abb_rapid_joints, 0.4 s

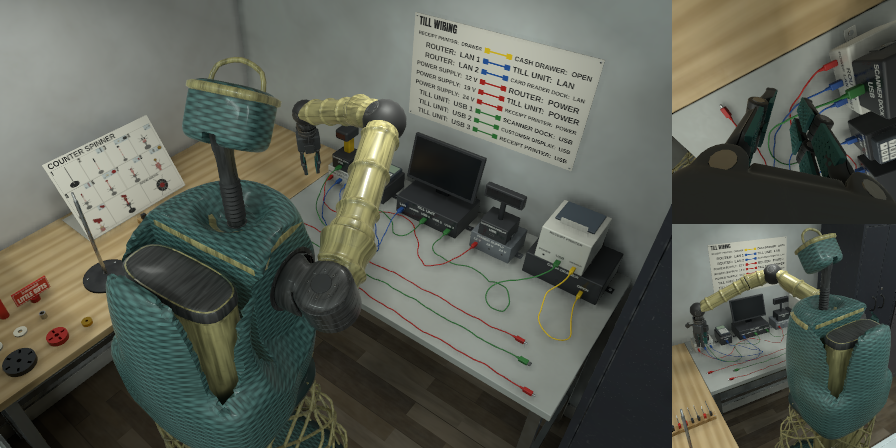R joints 110 -13 58 70 -61 -64 30, 746 333 143, 8 1 -100, 67 -74 4, 30. Torso joints 679. Base. Camera -584 -715 1314, 62 44 -65, 56 -83 -3
MoveAbsJ [109.5,-12.8,58.2,70.2,-61.3,-63.5,29.6], vmax, fine, tool0;
g_MoveTo 29.9;
Set_torso [678.6];
Set_base [0.0,0.0,0.0];

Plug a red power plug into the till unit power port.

MoveAbsJ [109.2,-11.0,59.3,79.7,-64.7,-59.8,20.1], vmax, fine, tool0;
g_MoveTo 34.0;
Set_torso [679.4];
Set_base [0.1,0.0,0.0];
